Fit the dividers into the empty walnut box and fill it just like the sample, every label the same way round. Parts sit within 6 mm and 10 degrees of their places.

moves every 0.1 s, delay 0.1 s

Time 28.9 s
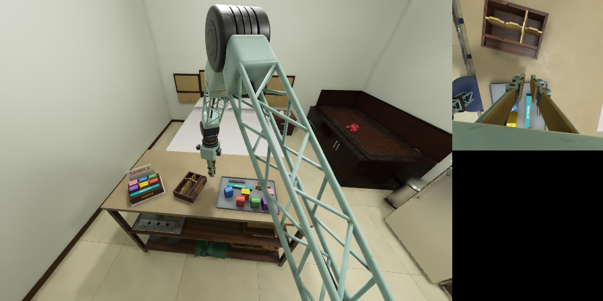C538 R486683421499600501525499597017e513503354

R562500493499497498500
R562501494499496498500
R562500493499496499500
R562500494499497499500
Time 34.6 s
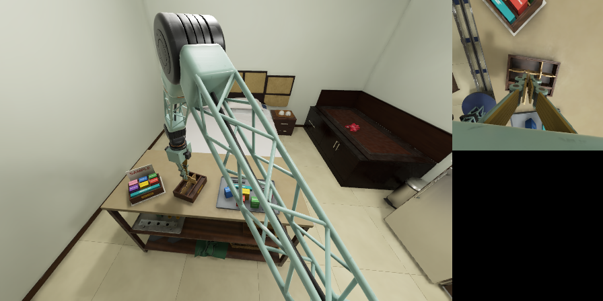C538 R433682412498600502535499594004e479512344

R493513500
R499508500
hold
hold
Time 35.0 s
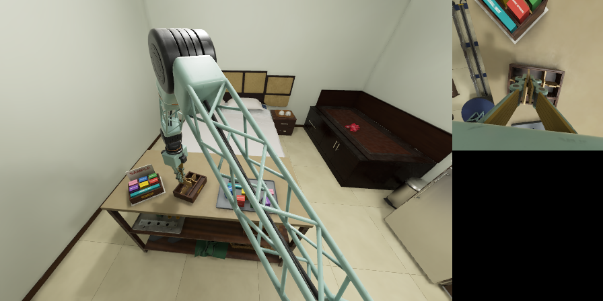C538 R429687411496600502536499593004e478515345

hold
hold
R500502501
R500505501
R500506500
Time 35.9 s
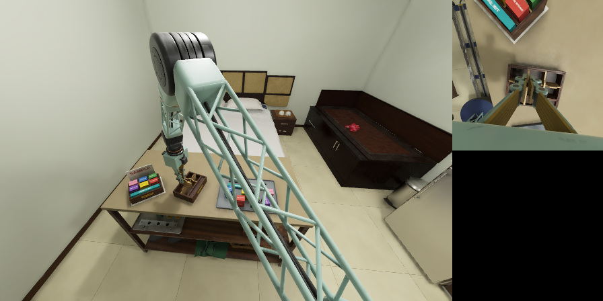C538 R429690412496600502536500593004e477517346

R500504500
R501503499
R501502499
R500503500499500498500
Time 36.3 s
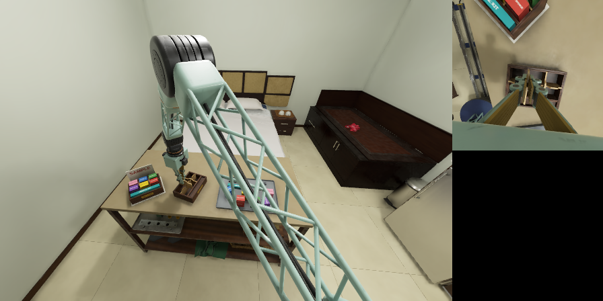C538 R430692411496600502536500593004e477517347

R499504501499500497500
R498506501499500496500
R499506500
R499505500500500499500
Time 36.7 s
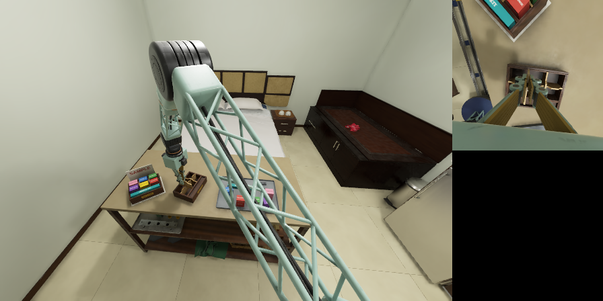C538 R429694412500600500536500593004e475521347

R500505500
R500506500
R500506500
R500505500
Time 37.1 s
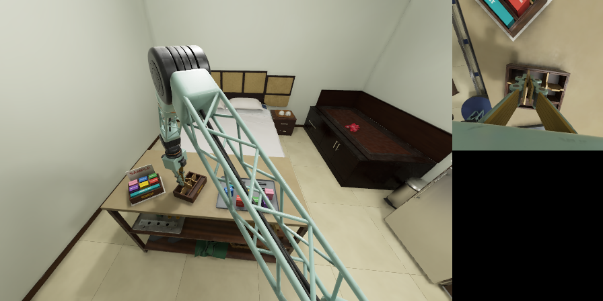C538 R429696412500600500536500593004e474523348

R500505500
R500506500
R500506500
R500505500
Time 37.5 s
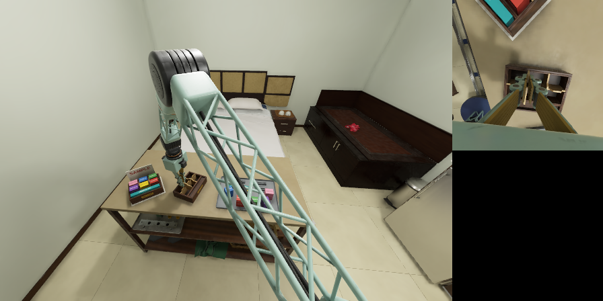C538 R429699412500600500536500593004e473524349

R500505500
R500506500
R500506500
R500506500
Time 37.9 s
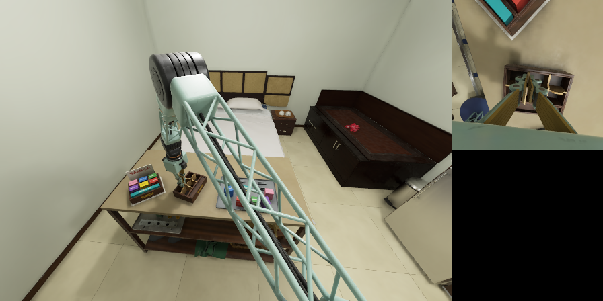C538 R429701412500600500536500593004e473526350

R500505500
R500505500
R501503500
hold
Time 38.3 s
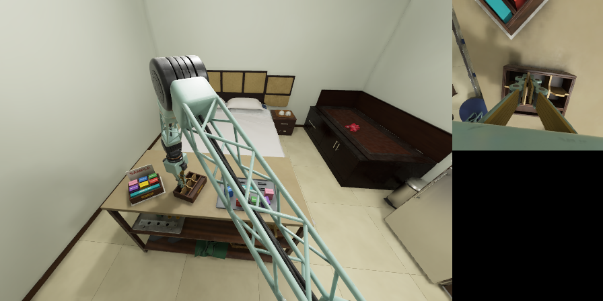C538 R429703412500600500536500593004e472528350

R500501500500500500500
hold
hold
R500500500
hold
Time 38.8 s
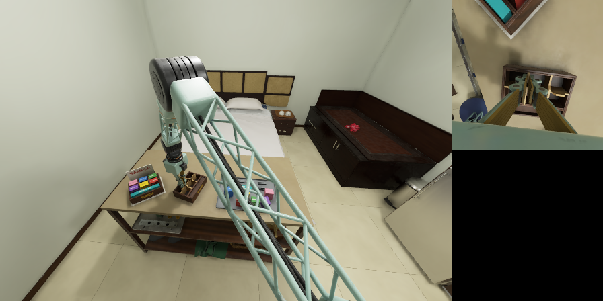C538 R429703412501600500536500593004e472528350

hold
hold
R500500500500500500510
R500500500500500500508
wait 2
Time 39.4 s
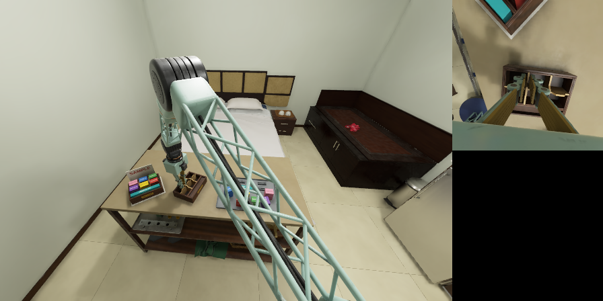C538 R429703412501600500536500593014e472528350

hold
hold
R500490500
R500479500
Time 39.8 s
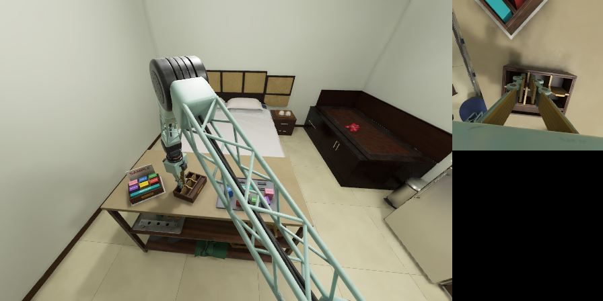C538 R429702411500600500536500593014e473526350

R501468500
R504466499500500500535
R517468496499499500500
R532474492499498500500
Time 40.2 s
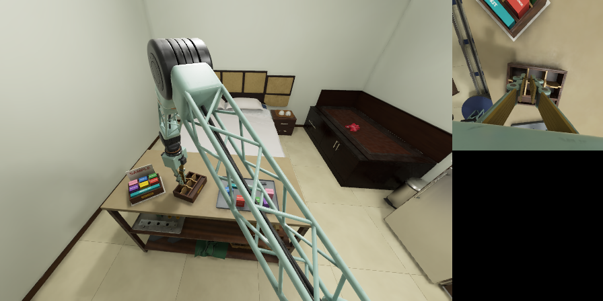C538 R432688411500600501536499593014e478515345

R546484489499497499500
R554490485499496499500
R558496485499496499500
R559499485499497499500
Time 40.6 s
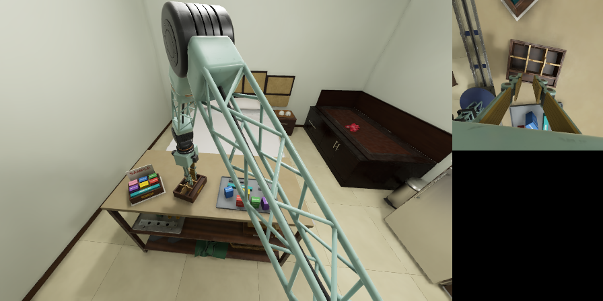C538 R454683405499600501530499595047e491503343

R558500485499497499500
R558500485498496498500
R558500485498496498500
R558500486499497498500
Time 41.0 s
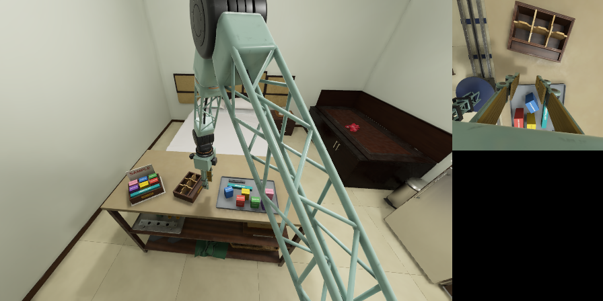C538 R480682399499600501525499597049e506496344

R559500485499497498500
R558500485499496498500
R558501485499496498500
R558501485499497498500
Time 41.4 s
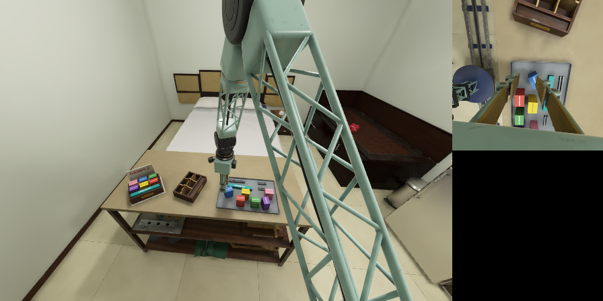C538 R506682392499600501519499598049e521490344

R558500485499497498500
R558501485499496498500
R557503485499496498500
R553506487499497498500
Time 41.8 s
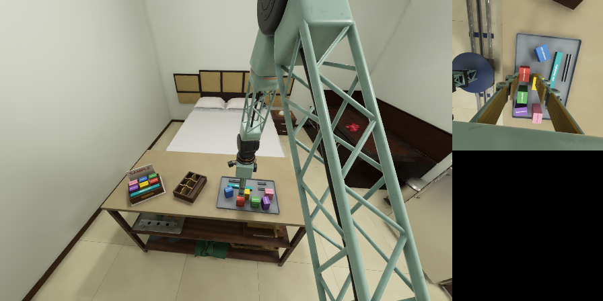C538 R531683386499600501514499599049e538487345

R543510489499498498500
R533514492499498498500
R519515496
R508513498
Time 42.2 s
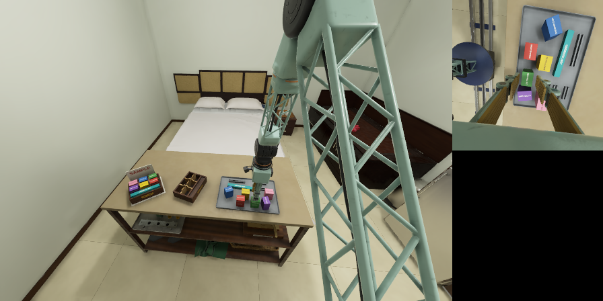C538 R546688382499600501511499599049e549490349

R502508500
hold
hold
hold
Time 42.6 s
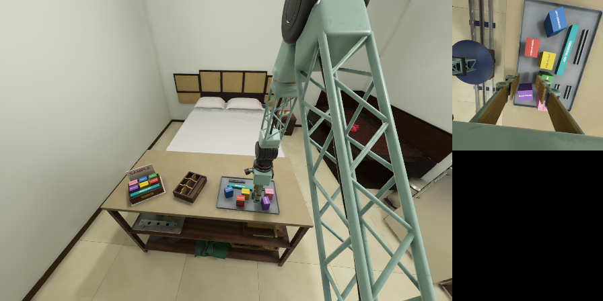C538 R547690382500600501511499599049e548492351

R503500510
R506500521500501500500
R508501529499502500500
R508501530
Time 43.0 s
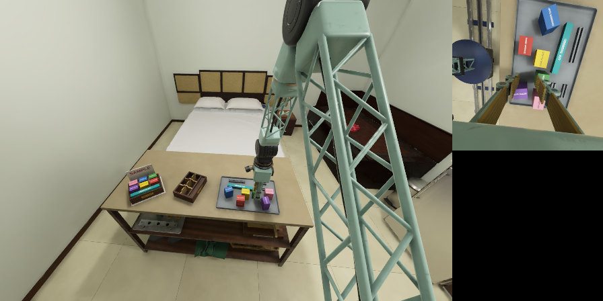C538 R549690390500600500512500599049e550494353

R506500525500502500500
R504500516
R502500507
R500500502502500499500
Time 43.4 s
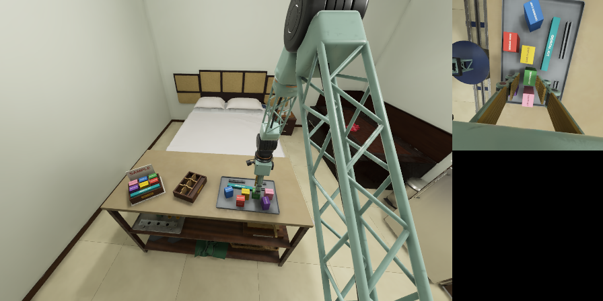C538 R551690397500600499514501599049e552496355

hold
hold
R501507502
R501513504500499500500
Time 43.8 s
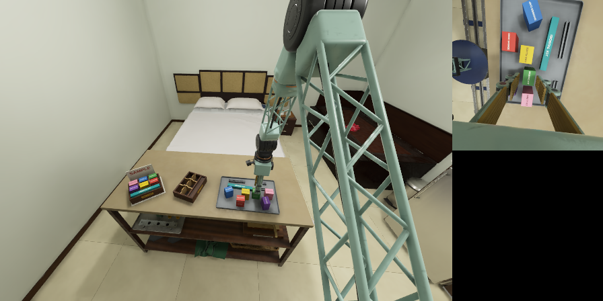C538 R551691398501600500514500599049e551496356

R501514503
R500510501
R500505500
hold
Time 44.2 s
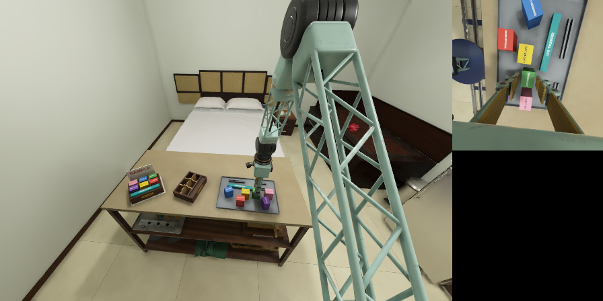C538 R551696399501600500513500599049e552500358

hold
R500499499500500500483
R500500500
hold
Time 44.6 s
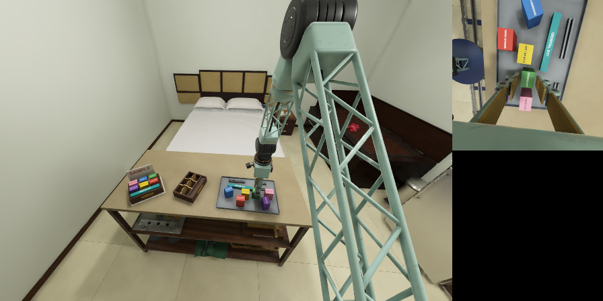C538 R551696399501600500513500599047e552500358

hold
hold
hold
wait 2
R500489500
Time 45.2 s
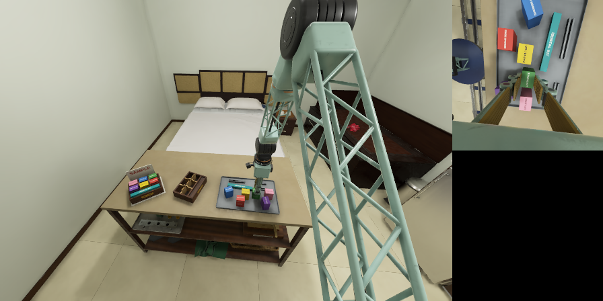C538 R551696399501600500513500599037e552500358

R500476500
R500462499
R499457500
R495461502499498500500
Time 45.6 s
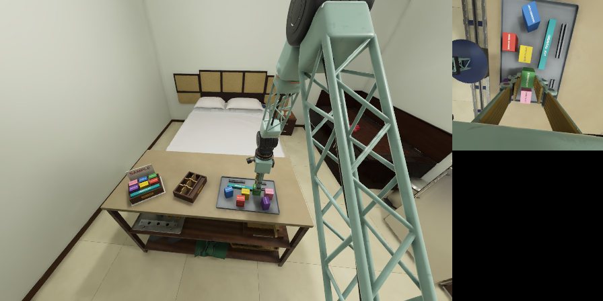C538 R551681398501600501513499599037e552489348

R487469505499496500500
R470479510499490500500
R454486514499484500500
R444493518500482500500
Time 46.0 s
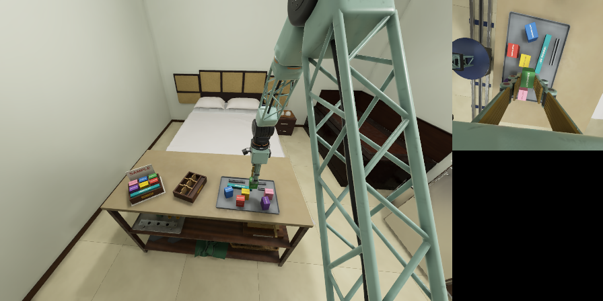C538 R538670402501600500499500600037e544484343

R441498518500481501500
R440500518500480502500
R439501518501479502500
R439501518501480502500
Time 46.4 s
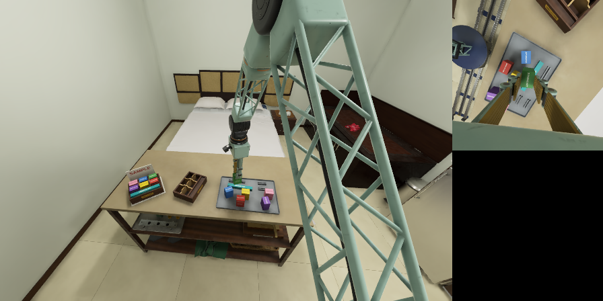C538 R512670410502600499468501595037e527489344

R440500518501480502500
R441501519501480503500
R440501519501480503500
R440501519501480502500
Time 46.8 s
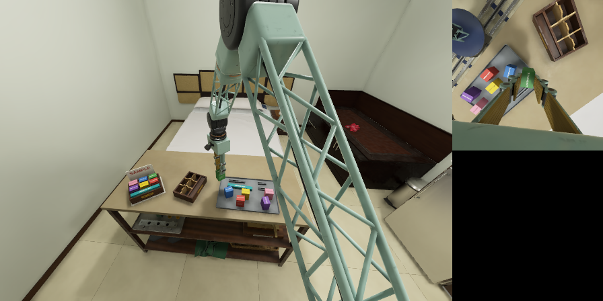C538 R486670418502600500441501581037e512496347

R440500519501480502500
R440501518501480502500
R440502518501480503500
R441504518501481503500
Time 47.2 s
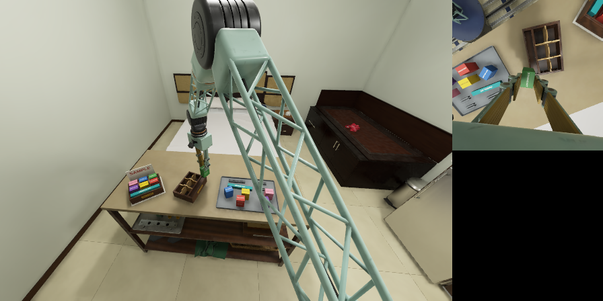C538 R459670426502600499419502559037e498506349

R445507518501482502500
R454513515502484502500
R466517511502488502500
R481516507502493503500
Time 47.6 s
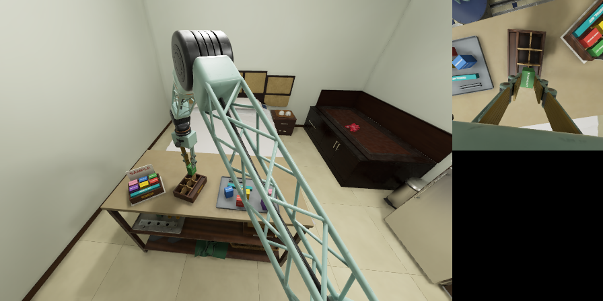C538 R439674432502600499408502538037e485518352

R492514503
R498508501
hold
hold
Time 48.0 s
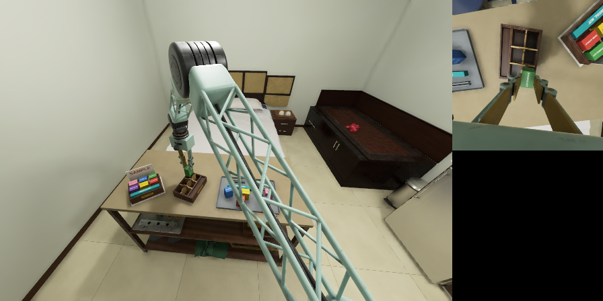C538 R437678433500600501407499536037e484520353

R501509501
R500518501499499500500
R499525501
R499525501
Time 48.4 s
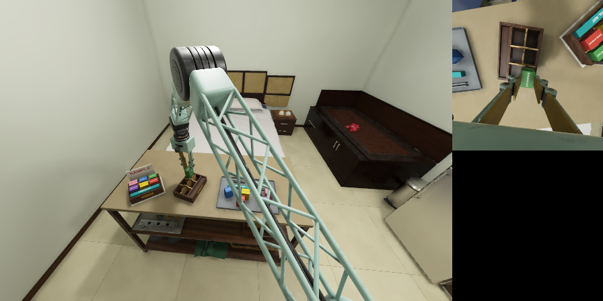C538 R437685433500600499406500535037e483525356

R499522501
R500519500
R500513500
R500508500501500500510
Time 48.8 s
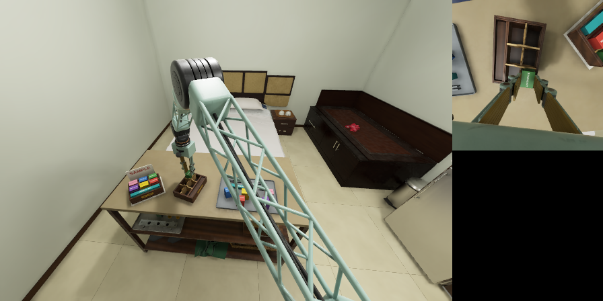C538 R437693434500600500406500535037e482530358

R500504500501500500504
hold
hold
hold
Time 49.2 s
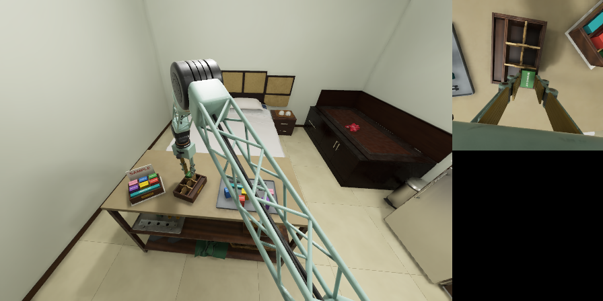C538 R437694434500600501406499535041e482530358

hold
R501491500500501500500
R504482499500502500493
R518477496500508500500
R533479493499515500500
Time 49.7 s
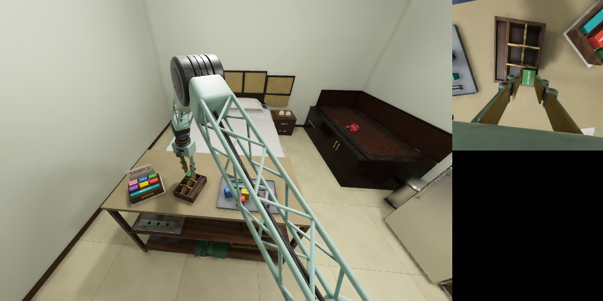C538 R440688433500600501409499541041e485524356

R547485491499520500500
R555491489499524500500
R558497488498526499500
R558499488498526499500
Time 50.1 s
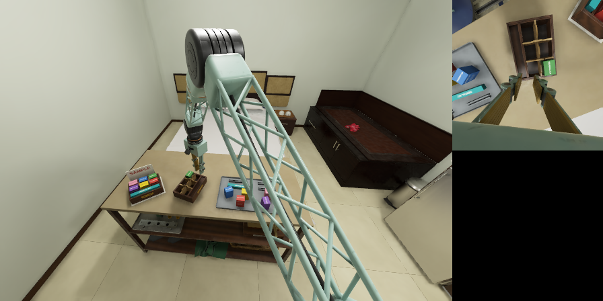C538 R462684428499600501428498570034e498512355

R558500488498526499500
R559500488498526498500
R559500488499526498500
R559500488499526498500
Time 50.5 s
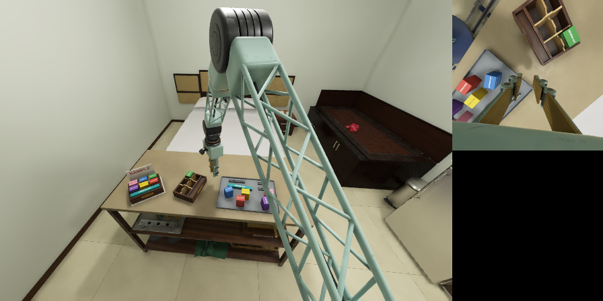C538 R488684423499600501462498592034e513505355

R559500488499526499500
R558502489498525499500
R555505489498524498500
R550508490499522498500
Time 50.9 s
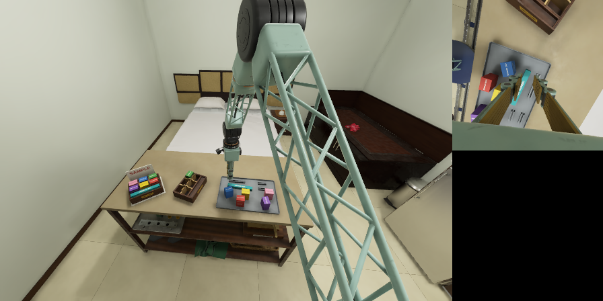C538 R514684418499600501500499600034e528500356

R538515492499517498500
R526522495499512498500
R512528498
R503530499
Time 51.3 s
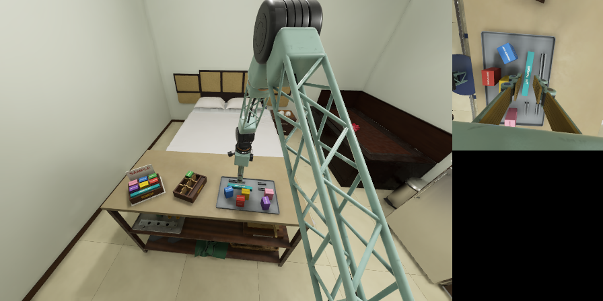C538 R526693415499600500519500598034e535504360

R499525500500500499500
R499516501
R500506500
hold
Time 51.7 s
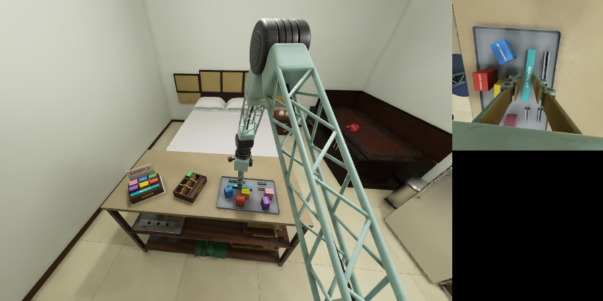C538 R526701415500600500519500598034e534510365

R500500500
hold
R500502500
R500508501
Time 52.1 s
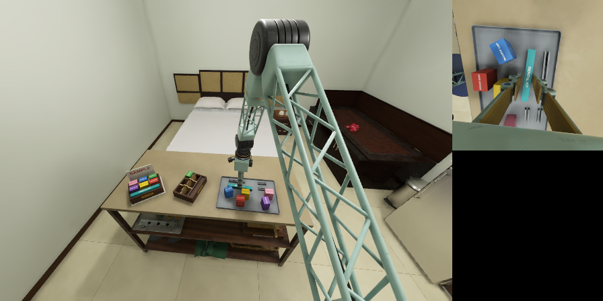C538 R526701415500600500519500598034e534510365

R500514501
R500515501
R500511500
R500506500
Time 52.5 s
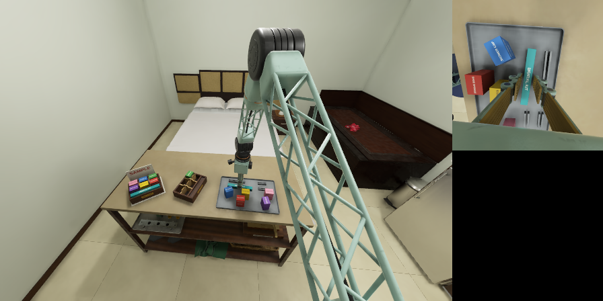C538 R526707416500600500519500598034e534515368

hold
hold
R500499500500500500483
hold
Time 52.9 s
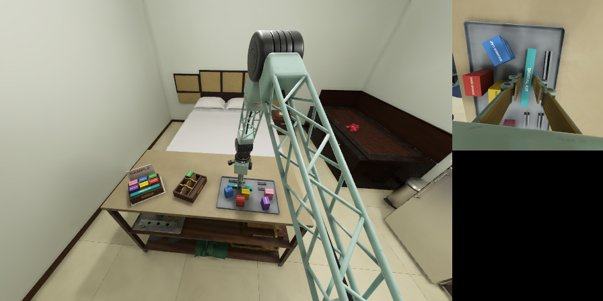C538 R526707416500600500519500598034e534515368

R500500500
hold
hold
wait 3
R500490500
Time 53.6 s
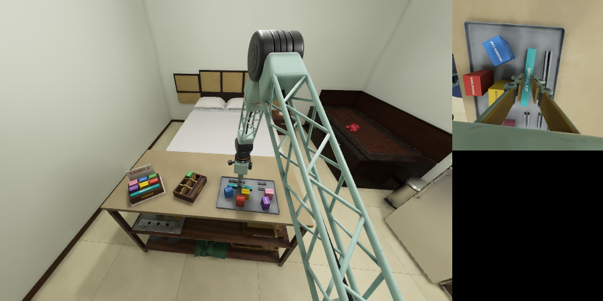C538 R526707416500600500519500598022e534515368

R500478500
R500463500
R499457500
R496459499499498500500
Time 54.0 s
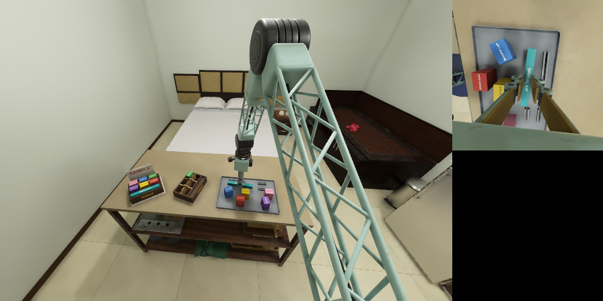C538 R526696416500600501519499598022e535504360

R489467499499494499500
R473476498499485499500
R456482497499476499500
R445490497500470500500
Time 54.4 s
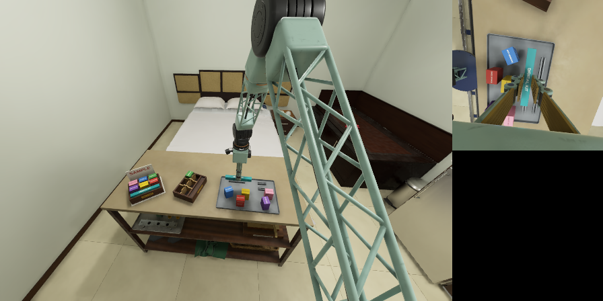C538 R517682415500600501502499600022e528497353

R441496496499468500500
R440499496499467501500
R440500496500467502500
R440500496500468502500
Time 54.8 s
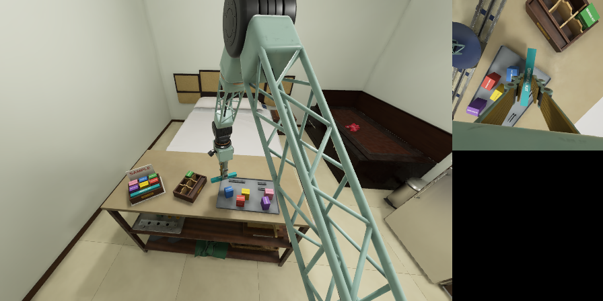C538 R492680413502600500454501589022e511499349

R441500496500468502500
R443503496500469502500
R447506496500471502500
R456510497500476502500
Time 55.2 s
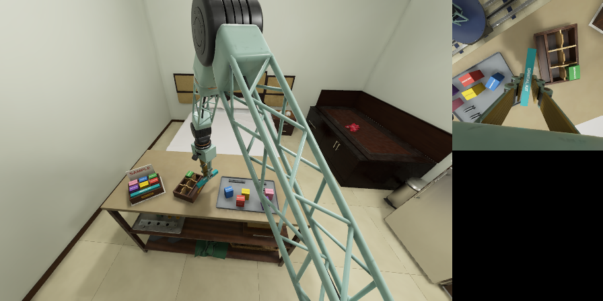C538 R466681411502600500418502557022e496504346

R467513498500482502500
R481514499500489503500
R492512500
R499507500500499502500
